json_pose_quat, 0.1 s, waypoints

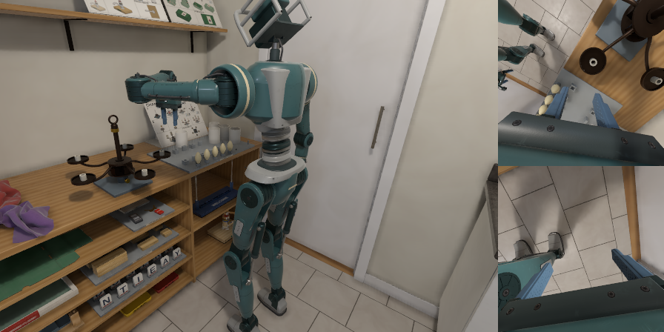R 83 -329 482, 0 0 -100, 0 -100 0, 110. L 501 169 1067, 0 0 -100, 90 43 0, 46. Base. Camera -626 871 1421, 60 -69 -41, -74 -67 5
{"right": {"position": [0.083, -0.329, 0.482], "rotation": [0.001, 1.000, 0.002, 0.002], "gripper": 0.110}, "left": {"position": [0.501, 0.169, 1.067], "rotation": [0.000, -0.535, -0.845, 0.000], "gripper": 0.046}, "base": [0.000, 0.000, 0.000]}

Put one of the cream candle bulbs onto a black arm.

{"right": {"position": [0.083, -0.330, 0.482], "rotation": [0.005, 1.000, 0.008, 0.002]}, "left": {"position": [0.477, 0.046, 1.009], "rotation": [0.000, -0.418, -0.908, 0.001]}}
